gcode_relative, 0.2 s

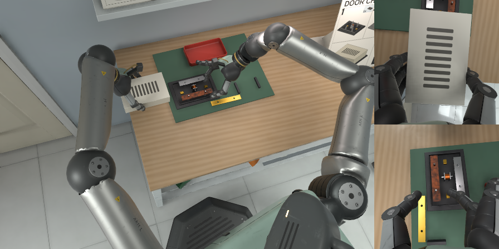R 587 -200 74, 12 55 -82, 98 -21 0, 50, tips 0 -40 145, 23 98 133, 0 28 147, -23 103 129. L 673 55 98, -10 -43 -90, -98 21 1, 99, tips 0 60 145, 23 -57 146, 0 -57 146, -23 -57 146. Base. Camera 215 187 967, 29 -24 -93, -50 -86 7

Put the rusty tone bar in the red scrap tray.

T1 G91 G1 X-0.3 Y0.3 Z-0.7 A0.0 B0.0 C0.0 S36.5
T1 M100 (thumb) 0.0 6.8 0.0
T1 M100 (middle) 0.0 -1.4 0.0
T2 G91 G1 X0.0 Y0.0 Z0.0 A0.0 B0.0 C0.0 S84.2
